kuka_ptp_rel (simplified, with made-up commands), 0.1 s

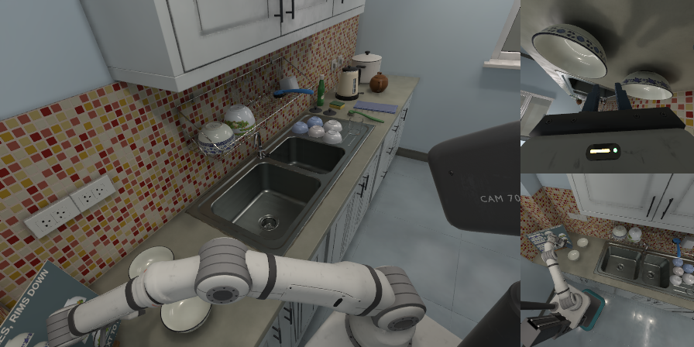R joints -53 57 59 -38 95 108, 539 405 925, 23 -70 -67, 78 55 -30, 28. Torso joints 446. Base. Camera -4 398 1630, 63 -50 -59, -67 -74 -8

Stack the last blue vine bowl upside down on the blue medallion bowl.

PTP_REL {A1 0.17, A2 0.14, A3 1.11, A4 -0.01, A5 -1.08, A6 0.63}
